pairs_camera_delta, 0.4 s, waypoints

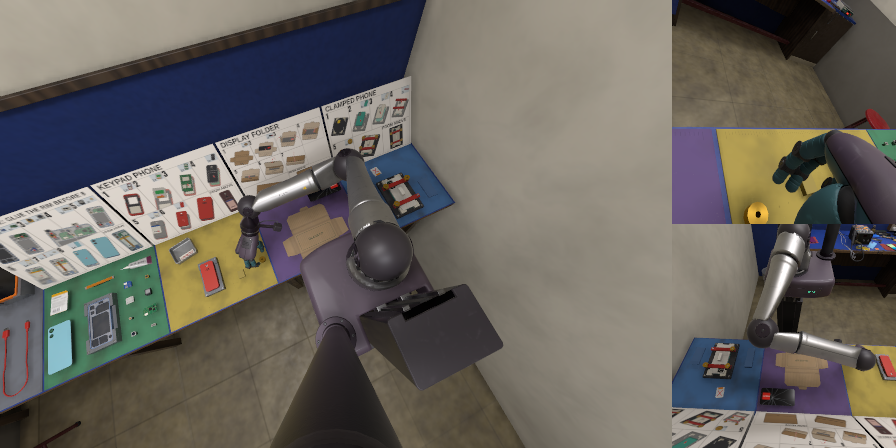R -304 129 883, -1 40 92, -29 88 -38, 39, tips 15 20 125, 24 73 125, 6 74 125, -10 40 66, -21 39 60. Base. Camera 931, 0 -36 -93

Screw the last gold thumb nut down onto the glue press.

position x=-1 y=+11 z=+33 rotation rx=+0.5 ry=+0.5 rz=+1.0 grip=+1 thumb thumb_x=+0 thumb_y=-1 thumb_z=-1 index index_x=+0 index_y=+1 index_z=+0 middle middle_x=+0 middle_y=-1 middle_z=+0 ring ring_x=+0 ring_y=+0 ring_z=+0 little little_x=+1 little_y=+0 little_z=-1 | base forward=+0 left=+0 turn_left=+0.0
